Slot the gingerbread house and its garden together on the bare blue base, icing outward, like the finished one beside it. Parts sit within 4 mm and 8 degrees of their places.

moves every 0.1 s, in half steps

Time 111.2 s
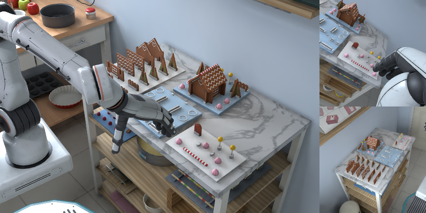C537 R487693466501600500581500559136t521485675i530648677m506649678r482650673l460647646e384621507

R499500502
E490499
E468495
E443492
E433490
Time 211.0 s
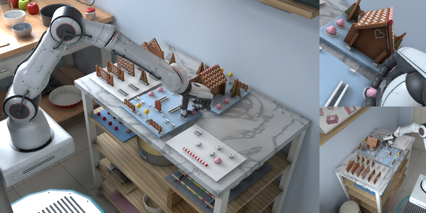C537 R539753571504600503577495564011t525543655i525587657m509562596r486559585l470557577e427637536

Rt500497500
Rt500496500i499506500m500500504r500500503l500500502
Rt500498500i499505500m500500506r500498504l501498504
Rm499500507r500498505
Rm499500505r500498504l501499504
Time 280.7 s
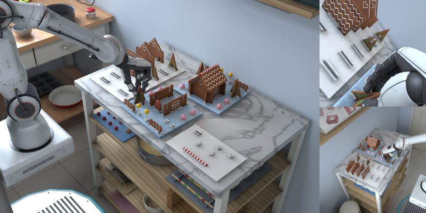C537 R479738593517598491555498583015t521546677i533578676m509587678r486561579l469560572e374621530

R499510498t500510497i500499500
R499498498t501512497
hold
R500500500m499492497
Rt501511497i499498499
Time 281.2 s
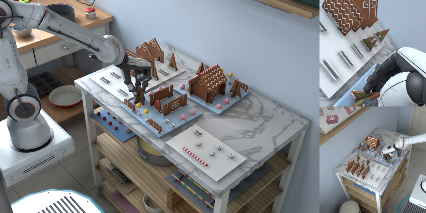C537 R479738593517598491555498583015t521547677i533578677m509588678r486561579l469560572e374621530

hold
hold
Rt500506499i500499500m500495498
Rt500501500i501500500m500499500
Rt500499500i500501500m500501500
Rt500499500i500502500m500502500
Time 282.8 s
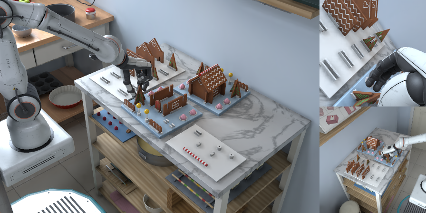C537 R479738592517598491555498583036t521538677i533594677m509596678r486558591l469557581e374621530

R500464500r500499502l501500502
R500452500
R505448512502502501500l500499502
R517452542503508505500
R528464573504510507500
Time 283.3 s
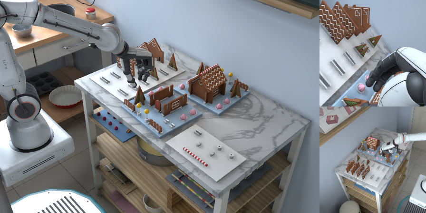C537 R480727595517598492556497583036t521538677i533594677m509595678r486557594l470556584e371622529

R535482592506512508500i500501501
R537494601508514509500l501500501
R538500603508514509500
R537504601508514507500
R536508598508514507500
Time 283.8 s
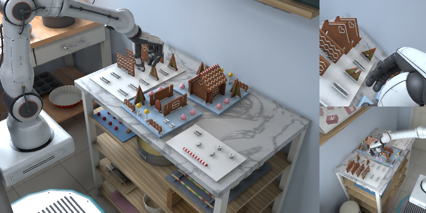C537 R490724624506600496568499574036t521538677i533595678m509595678r486557594l470556585e390623541

R532512589509512505500
R527522577509510505500
R520528560508508502500
R511532533
R503526511504502499500
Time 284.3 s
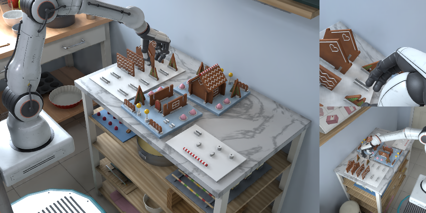C537 R496730643501600500574500568036t521538677i533595678m509595678r486557594l470556585e402628553

R500514500
hold
hold
hold
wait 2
R499496496
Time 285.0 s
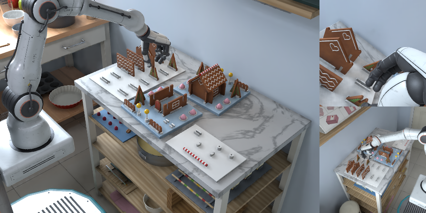C537 R496732643501600501574499567036t521538677i533595678m509595678r486557594l470556585e403628554

hold
hold
hold
R498510499t500505500i500494500m500495500
R498520499m500494500
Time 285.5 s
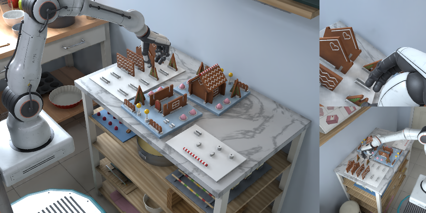C537 R496734643500600501574499567032t521540677i533593679m509593678r486557594l470556585e403628554

R498528499t500505500i500493500m500494500
R498530499t500504500i500495500m500495500
R499530498t500499500i500498500m500499500
R499528498t500504499i500497499m500497499r500500499l500500499
R499524498t500502500i500500499m500499500r499500500l500499500
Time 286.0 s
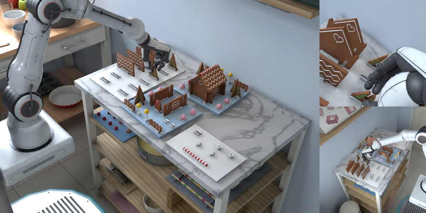C537 R496741643500600501574499567022t522544676i533587678m509588678r486557593l470556585e405630556

R499520498t500503499i500498499m500498499l500500499
R501510498t500505499i500497499m500497499r500501498l500500498
Rt500509498i499495499m500495498r500500496l501501496
Rr500500496
Rt500496501i501503501m500503501r500500503l500500502
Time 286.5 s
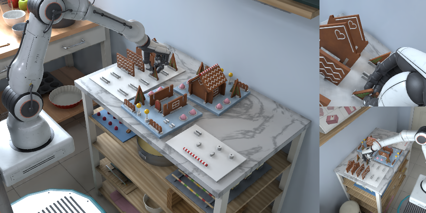C537 R496744643501600501574499567007t522554675i533581677m509582676r486557590l470556581e406630557

Rt500495502i501502502m500501502r500500504
Rt500498502i501499501m500498502
Ri500496500
Rt500505500i500494500m500494500
Rt499505500i500495500m500494500
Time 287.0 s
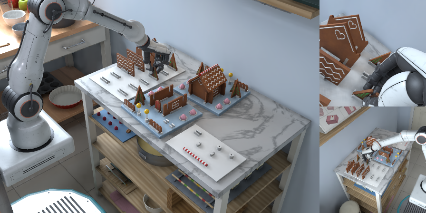C537 R496744643501600501574499567006t522552677i534580678m509579678r486557594l469556584e406630557

Rt499505500i500495500m500494500
Rt500501499i500498499m500499499
Rt501505498i499497499m500498498r500500499l501500499
Rt501510496i499496498m500496497r500500496l501501496
Rt501513496i499495498m500494497
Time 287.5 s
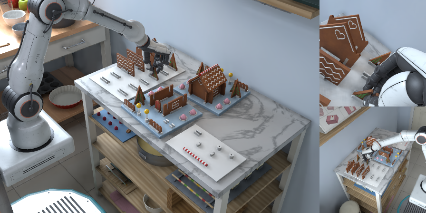C537 R496744643501600501574499567002t522554676i534577678m509577678r486557591l470556582e406630557

R499496498r500500496l501501496
R499486498i499494498r500500496l501501497
R499474498r500500496l501501497
R500462492r500501496l500501497
R502454480r500501496l500500497
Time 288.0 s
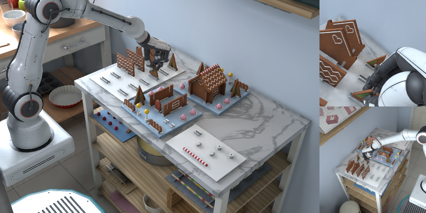C537 R496738642501600501574499567002t522554676i534577678m509577678r486557585l470558577e405629555

R506448452i498495498r500501496l500501497
R513452422
R516462405499502502500r499501497l500501497
R515470400
R516474396r499502498l500501498
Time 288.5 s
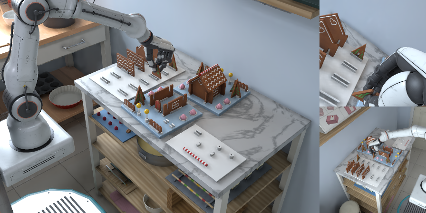C537 R500727620501600501575499567002t522554676i533577678m509577678r486558581l469559573e397625545

R517476394498502499500
R517476394
R516476396498502501500r500502499
R516478396
R516480396499502502500
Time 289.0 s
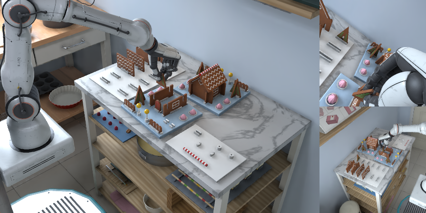C537 R505721592501600501576498565002t522554676i533577678m509577678r486561579l469560572e391623536

R518482399
R516486403498502501500
R516494405
R515500408
R514510417498502499500
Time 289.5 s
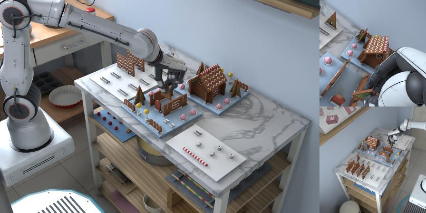C537 R510719566501600502577498564002t522554676i533577678m509577678r486561579l469560572e390622533

R512522424
R508538438
R506548452
R505552470
R502552486
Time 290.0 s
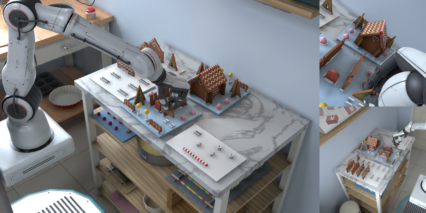C537 R513731553501600501577499564002t522554676i533577678m509577678r486561579l469560572e396623531

R500546494
R499534498500502500500
R498516499
hold
hold
hold
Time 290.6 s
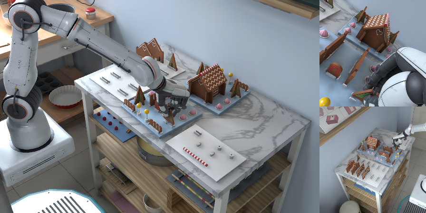C537 R513737552500600501578499563002t522554676i533577678m509577678r486561579l469560572e400624531

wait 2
R499500502
hold
R498498501
hold
Rt502511496m499494497
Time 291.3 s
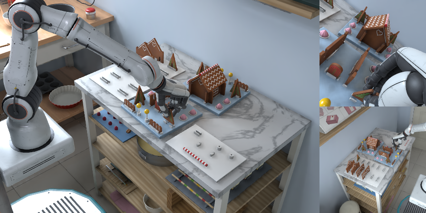C537 R513737553501600501577499563002t522554676i533577678m509577678r486561579l469560572e399624531

hold
R500502500
R500506500
R500508500501500498500
R498508501
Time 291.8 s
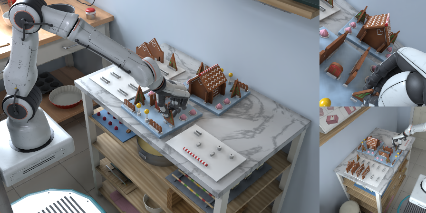C537 R513738553501600501577499563002t522554676i533577678m509577678r486561579l469560572e400624531

R498510499
R500510500
R500510500
R498508499
R498508499
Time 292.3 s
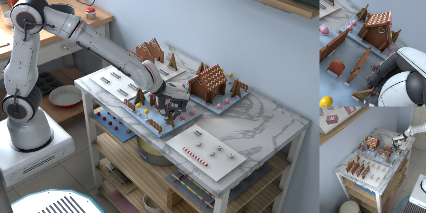C537 R513741553501600501577498563002t522554676i533577678m509577678r486561579l469560572e402625531

R498508499
R498508499
hold
hold
R500498500
hold
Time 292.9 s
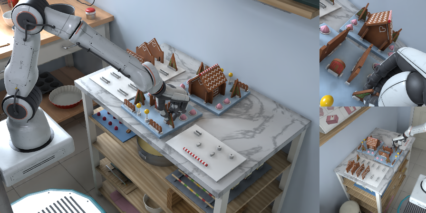C537 R513742553501600501578498563002t522554676i533577678m509577677r486561579l469560572e402625530

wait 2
Rt502510498i499496499
R498500499t501504499i500498499m500498499
Rt500499500i500501500m500501500
Rm500501500
Rt500498500i500502500m500502500
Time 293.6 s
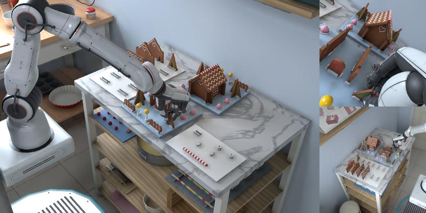C537 R513742553501600501578498563005t522552676i533579678m509578678r486561579l469560572e402625530

Rt500498500i500502500m500502500
Rt500496500i500504500m500504500
Rt500490500i500511500m500511500r501498506l500498505
Rt500485500i500516500m500516500r501498505l500498504
Rm500514500r501497509l500497508
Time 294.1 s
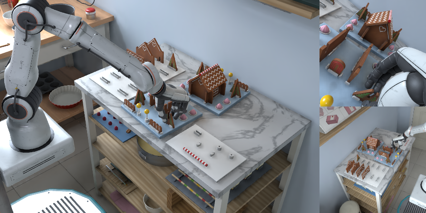C537 R513743553501600501578498563031t521540676i533592678m509592678r487559584l469558576e402625530

Ri500508500r499499506l500500505
Rr499500505l500501504
Rr499500503l501500502
R498488501r500500503l501500502
R498474501
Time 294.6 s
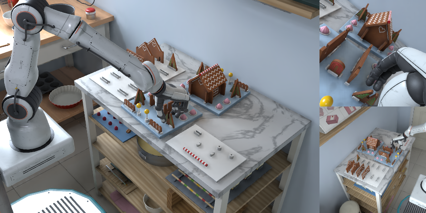C537 R513741553501600501577498563040t521536676i534597678m509597678r486558592l469557582e402625530

R498460499r500499502l500499502
R498454499502500501500r500499502
R501456519502506499500
R501466546502514499500l501499501
R503478568502522501500
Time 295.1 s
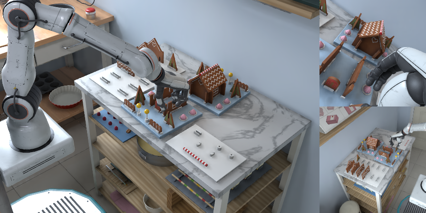C537 R514731559502600503582497557040t521536676i533597678m509597678r486557594l469556584e395623532

R504488576502526499500
R504494576503524497500
R504494572503522497500
R502496563504520499500
R502496555504518499500
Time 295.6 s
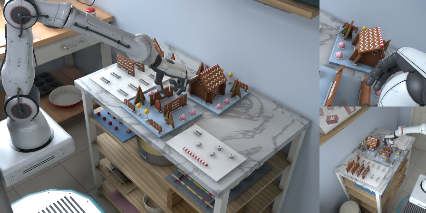C537 R515729579503600505592495538040t521536676i533597678m509597678r486557594l470555584e393623535

R504498551502516499500
R502496549502516499500
R500496548502516499500
R501496546503514497500
R502498549502516499500
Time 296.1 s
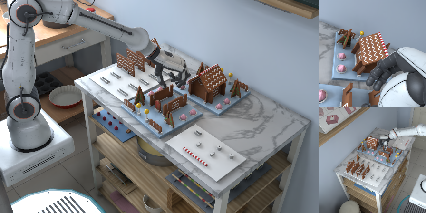C537 R515729593505600506597494524040t521536676i533597678m509597678r486557594l470555584e395623539

R504498551502518499500
R504496557502518499500
R503494566505520497500
R504496576505526497500
R506496592505530497500
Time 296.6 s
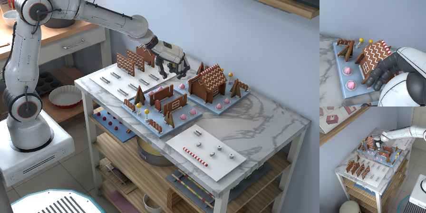C537 R516728612507599509600493503040t521536676i533597678m509597678r486557594l470555584e399625546

R507496602505532497500
R506496606505534497500
R507494609505534497500
R507496609505534497500
R507496609504534499500
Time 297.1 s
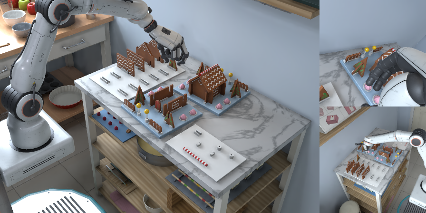C537 R518727642512599510595492470040t521536676i533597678m509597678r486557594l470555584e410635565

R505496608504534499500
R506498600505532497500
R505502587505528497500
R504508564504520499500
R502514536502510499500
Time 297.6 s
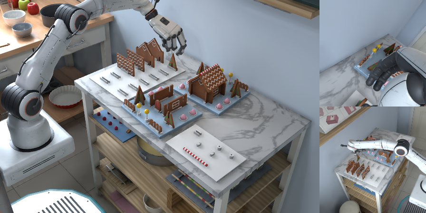C537 R519729665515598509584492447040t521536676i533597678m509597678r486557594l470555584e419655588

R503510511
R499502502502500501500
hold
hold
R501500496
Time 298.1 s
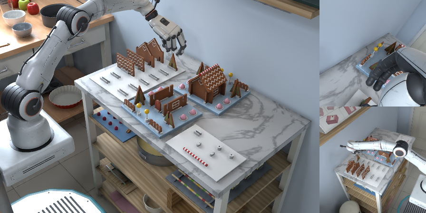C537 R519730666515598510584492446040t521536676i533597678m509597678r486557594l470555584e419658590

hold
hold
R502498494
hold
hold
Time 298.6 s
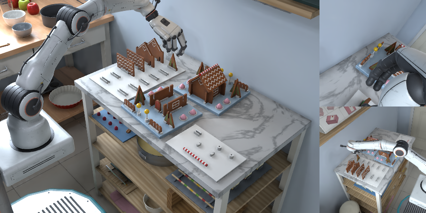C537 R520730666515598510584493446040t521536676i533597678m509597678r486557594l470555584e419658590

hold
R499510498
R499524498
R498534499
R501532498
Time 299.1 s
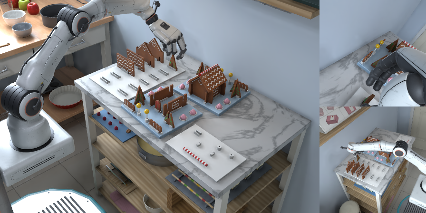C537 R520736666515598510584493446040t521536676i533597678m509597678r486557594l470555584e420659590

R499528498
R499522498
R499512498
hold
hold
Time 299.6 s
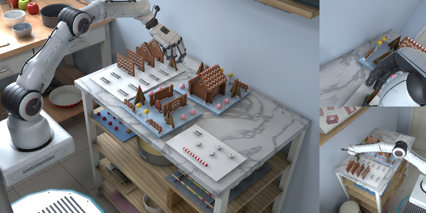C537 R520740666515598510584493446040t521536676i533597678m509597678r486557594l470555584e420660591

R501496498
hold
Rt500501500i500498500m500498500
Rt500507500i500493500m500492500
Rt500510500i500489500m500489500
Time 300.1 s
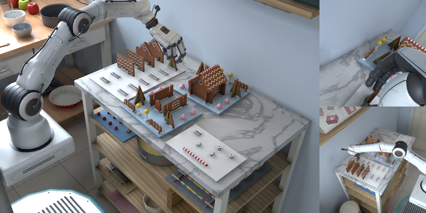C537 R520740666515598510584493446032t521539676i534593678m509593678r486557594l470555584e420660591

Rt500510500i500489500m500488500
Rt500509500i500489500m500489500
Rt500498500i500501500m500500499
Rt500502499i500502499m500499498r500500498l500500499
Rt500507497i499501499m499498497r500500496l501500496
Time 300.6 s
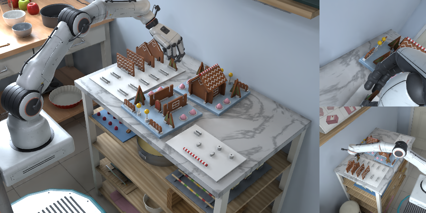C537 R520740666515598510584493446022t522544676i534586677m509587678r486557593l470556584e420660591

R499498498t501509497i499497499m499496498r500500496l501501496
R499486498t500509498i499496499m500494498r500500496l501501496
R499476496r500500496l501501496
R498466485501496498500t500506499r500500496
R498462470501490498500t500507498i500499500m499493497r500501496l500501497
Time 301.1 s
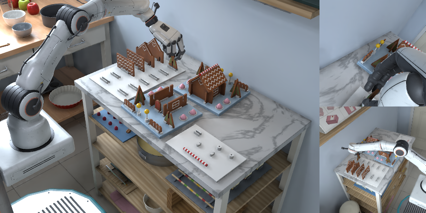C537 R520735664516598510585492448017t522546676i532582676m509587678r486557587l470557578e419657589

R497464447500480500500r500501496l500501497
R495472425500472500500m499493498r500501496l500501497
R491476412500468500500r499501496l500501497
R491476405500466500500
R491476405500464500500
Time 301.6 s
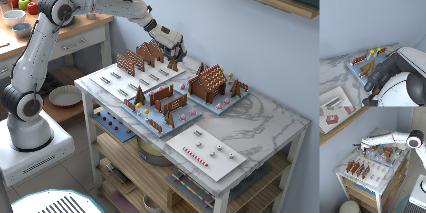C537 R518728643513598514596491474016t523547675i532581676m508587678r486558581l469559573e411637569

R491478405500464500500t499507499i500499500m500492497r500502498l500501499
R491476405500464500500
R491478410500466500500
R493480417500470500500t499508498i500499500m500492497r499502499
R494482427500474500500
